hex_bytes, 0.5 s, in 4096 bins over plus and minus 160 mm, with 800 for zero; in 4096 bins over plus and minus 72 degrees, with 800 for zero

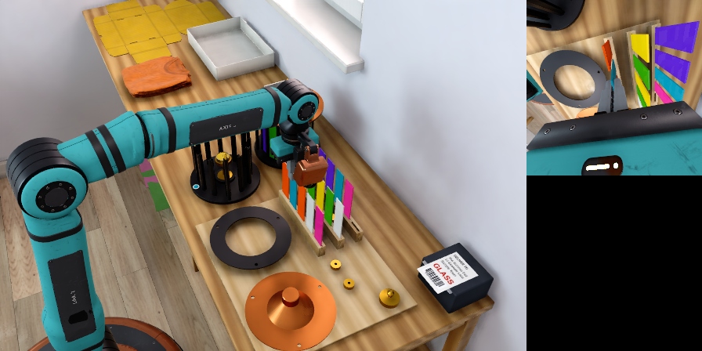R 55 914 987, 0 100 0, 91 0 42, 2. Camera 1072, -2 68 73, 100 3 0

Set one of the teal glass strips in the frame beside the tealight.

8257E729B800800800FFF
